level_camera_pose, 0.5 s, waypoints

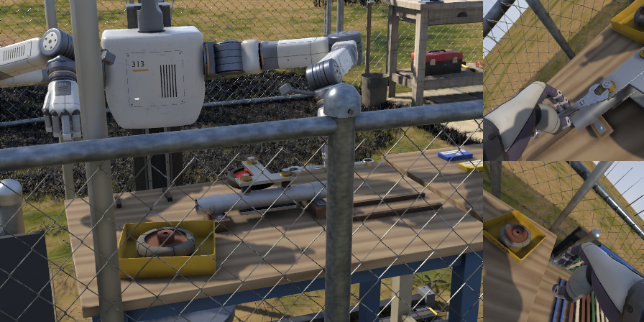R -373 428 1438, 0 100 0, 17 0 -99, 45, tips 15 17 124, 24 76 126, 6 77 125, -10 40 66, -21 39 59. L 198 534 1577, 0 100 0, -17 0 99, 13, tips 15 -32 124, 24 -61 126, 6 -61 125, -11 -43 56, -22 -42 51. Base. Camera 651, -1 31 95, 100 2 0
R407607609500600500517500401045t500500500i500500500m500500500r500500500l500500500 L550633644500600500483500599013t500500500i500500500m500500500r500500500l500500500 B500500500

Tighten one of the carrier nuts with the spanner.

Rr500500499l500500499 L547634645500600500477500597000t501487496i499507498m500505498l501501501
